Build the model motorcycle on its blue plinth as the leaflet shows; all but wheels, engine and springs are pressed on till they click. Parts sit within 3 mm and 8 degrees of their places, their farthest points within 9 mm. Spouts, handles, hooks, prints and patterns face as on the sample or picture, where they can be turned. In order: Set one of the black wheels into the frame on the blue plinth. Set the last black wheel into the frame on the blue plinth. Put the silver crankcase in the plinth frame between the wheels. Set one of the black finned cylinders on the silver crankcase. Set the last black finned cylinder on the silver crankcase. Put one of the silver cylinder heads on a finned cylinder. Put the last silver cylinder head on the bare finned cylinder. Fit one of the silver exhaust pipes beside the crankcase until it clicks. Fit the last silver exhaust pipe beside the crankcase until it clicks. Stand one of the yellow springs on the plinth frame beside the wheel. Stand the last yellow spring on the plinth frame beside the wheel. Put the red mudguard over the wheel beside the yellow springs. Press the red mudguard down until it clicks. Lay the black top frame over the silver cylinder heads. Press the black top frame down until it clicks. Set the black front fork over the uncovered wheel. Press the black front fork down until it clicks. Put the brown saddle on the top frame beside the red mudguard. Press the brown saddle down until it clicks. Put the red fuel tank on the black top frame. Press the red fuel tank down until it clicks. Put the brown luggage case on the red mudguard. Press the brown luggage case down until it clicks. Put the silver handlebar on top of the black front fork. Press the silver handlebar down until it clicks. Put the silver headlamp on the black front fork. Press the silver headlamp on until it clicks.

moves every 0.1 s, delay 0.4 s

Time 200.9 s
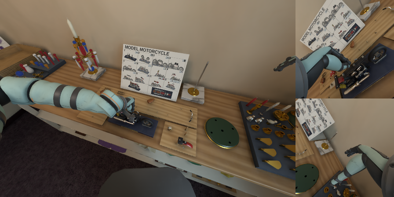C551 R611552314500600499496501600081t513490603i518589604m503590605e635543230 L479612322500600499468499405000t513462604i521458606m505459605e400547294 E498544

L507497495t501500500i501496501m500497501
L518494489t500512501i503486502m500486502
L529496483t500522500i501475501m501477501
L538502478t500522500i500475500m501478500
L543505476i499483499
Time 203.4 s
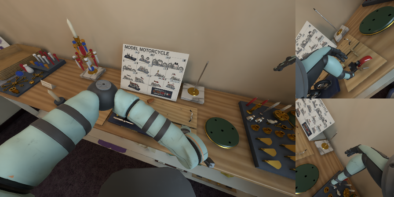C551 R611552314500600499496501600081t513490603i518589604m503590605e635543230 L539622290500600500469500405042t512488604i520433605m505433605e466558301 E498544

hold
hold
Lt500499500i500501500m500501500
Lt500495500i500505500m500505500
hold
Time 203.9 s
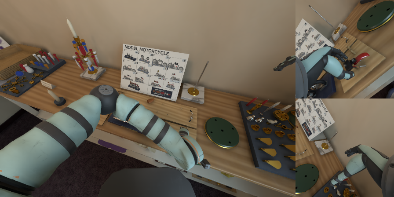C551 R610552314500600499496501600081t513490603i518589604m503590605e635543230 L539627290500600500468500405042t512488604i520433605m505433605e466562300 E498544

Lt500495500i500505500m500505500
Lt500496500i500505500m500505500
Lt500496500i500505500m500505500
Lt500499500i501500500m501500500
Lt500497499i500501499m500501499
Lt501493498i499503499m500503498
Lt501491498i499505499m500505498
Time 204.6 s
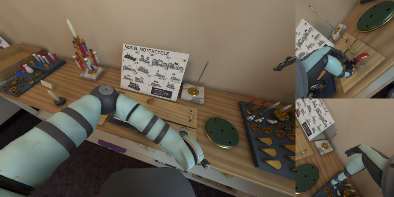C551 R610552314500600499496501600081t513490603i518589604m503590605e635543230 L539627290500600500468500405030t513483604i520440605m505440605e466563300 E498544

Lm500505499
hold
hold
L498486499
L497474500
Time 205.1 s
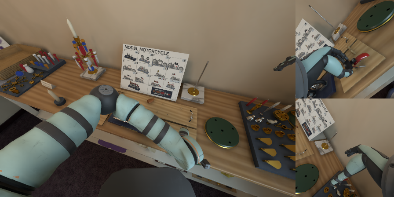C551 R610552314500600499496501600081t513490603i518589604m503590605e635543230 L539627290500600500468500405028t513481604i520440605m506441605e466563300 E498544

L492470503
L485471507
L474476514
L463481520500500499500
L457485523500501498500
L456487524
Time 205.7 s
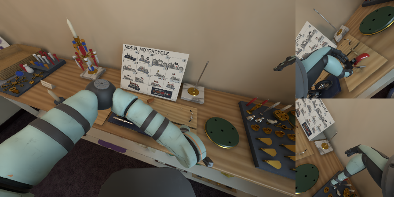C551 R610552314500600499496501600081t513490603i518589604m503590605e635543230 L538620291500600500468500405028t513481604i520441605m506441605e464557302 E498544

L456488524501501499500
L457488524
L457488523
L458489523500501499500
L463498520
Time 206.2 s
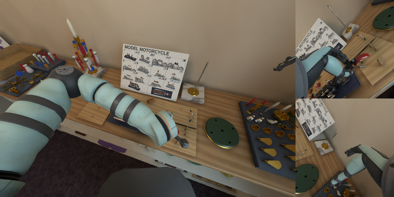C551 R610552314500600499496501600081t513490603i518589604m503590605e635543230 L518609302503600500467501406028t513481604i520441605m506441605e440550306 E498544

L471508515
L484516508
L495520502
L500513499
hold
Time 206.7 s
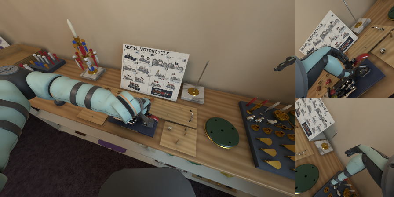C551 R611552314500600499496501600081t513490603i518589604m503590605e635543230 L496605315505600501465502406028t513481604i520441605m506441605e412548300 E498544

hold
hold
L499502499502499500500
L499506499503498500500
L499507498502498500500
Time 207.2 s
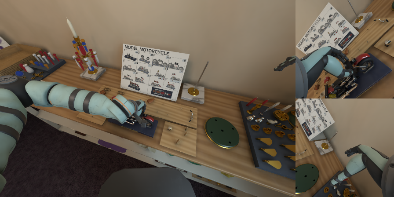C551 R611552314500600499496501600081t513490603i518589604m503590605e635543230 L492612317504600501465502406028t513481604i520441605m506441605e408554298 E498544

L499506499
L499503499
hold
hold
hold
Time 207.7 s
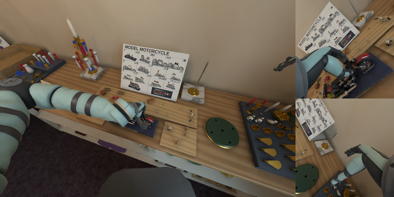C551 R611552314500600499496501600081t513490603i518589604m503590605e635543230 L492615317504600503467505406028t513481604i520441605m506441605e409556298 E498544

Lt500496500i500502500m500502500
Lt499500500i500500501m500501500
Lt500501500i500499500m500499500
Lt500501500i500498500m500498500
L499499499t500502500i500497500m500497500
Li500498500
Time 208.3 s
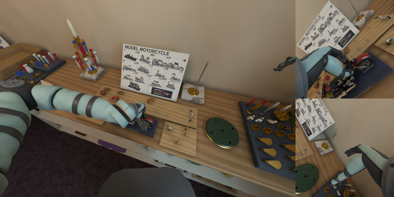C551 R611552314500600499496501600081t513490603i518589604m503590605e635543230 L492616317504600503467505406028t513482604i520441605m506441605e409557298 E498544

hold
Li500499500m500498500
hold
Li500499500
Lt500501500i500499500
hold
L499495499
L499490499
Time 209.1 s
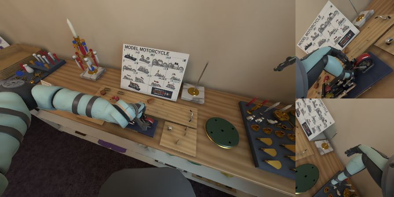C551 R611552314500600499496501600081t513490603i518589604m503590605e635543230 L492616317504600504467505406036t513485604i520437605m506436606e409557298 E498544

L499486499
L499486499
L500489499
hold
L499498499
hold
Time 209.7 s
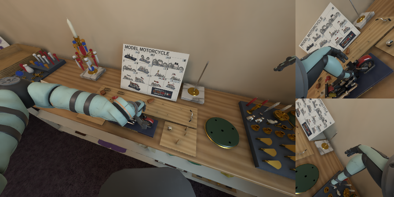C551 R611552314500600499496501600081t513490603i518589604m503590605e635543230 L492612317504600504467505406037t512486604i520436605m506436606e409555298 E498544

hold
Lt500494500i500506500m500506500
L499499499500500501500t500489500i500512500m500512500
L499500499499500502500t500491500i500509500m500509500
L499500499t501493499i499504499m500504499
L499500499499500501500t500501500i500503499m500503499
L499500499499500501500t500498500i500502500m500502500
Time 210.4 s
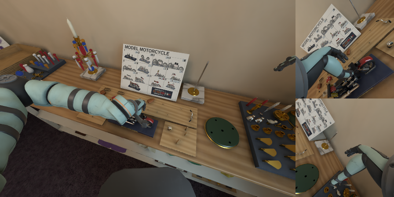C551 R611552314500600499496501600081t513490603i518589604m503590605e635543230 L492610317504600504467505406031t513483604i520439606m506439606e408553298 E498544

L499500499499500501500
L498501499499500501500i500501500m500501500
L498504499499500501500t501487496i499506498m499507497
L499507499t500499500i500501500m500501500
L499508499t501493498i499504499m500504499
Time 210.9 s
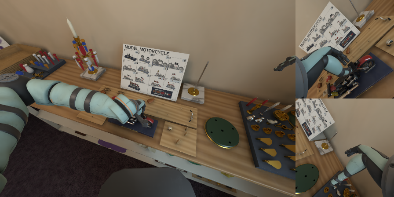C551 R611552314500600499496501600081t513490603i518589604m503590605e635543230 L491611317501600501467502405015t513476604i520448605m506448605e410552299 E498544

L499509499t501492498i499504499m500504499
L499512498t499505502i501496501m500497501e501507500
L498515499e502508500
Lt500507503i501495502m500495502
L499515500t500508503i501495502m500495502
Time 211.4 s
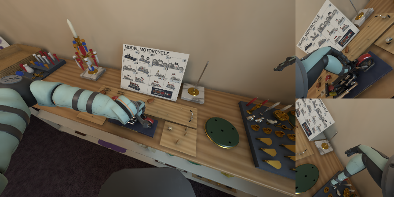C551 R611552314500600500496500600081t513490603i518589604m503590605e635543231 L491614318500600501467501406005t513469603i519452604m505452604e410554299 E498544

Lt499510503i502495502m500495502
Lm500495502
L499514500t499512503i502494502m500495502
L499508500500500499500m501494502
L499500499501500498500t500513503i502493502
L500492499502500498500t500514503
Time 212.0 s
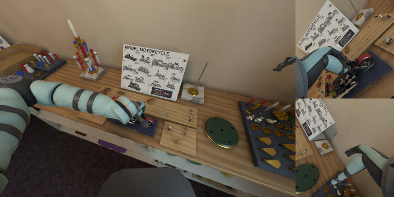C551 R611552314500600500496500600081t513490603i518589604m503590605e635543232 L491614319501600501467501406005t513468603i519451604m505450604e410554301 E498544

L500487499503500498500t500512502
L499488498t500501500i499502499m500502499
Lt500494499i498504499m499503499
Lt500492498m499503499
hold
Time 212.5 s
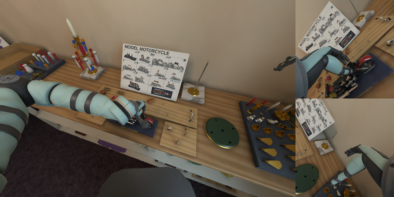C552 R611552314500600499496501600081t513490603i518589604m503590605e635543230 L492612317503600503467504406022t512480606i522444606m506445606e409553298 E498544

Lm500501500
hold
L501496503500503500500t500506500i500494500m500494500
L504491511500507500500t500512500i500488500m500488500
L507495523499512500500t500516500i500484500m500484500
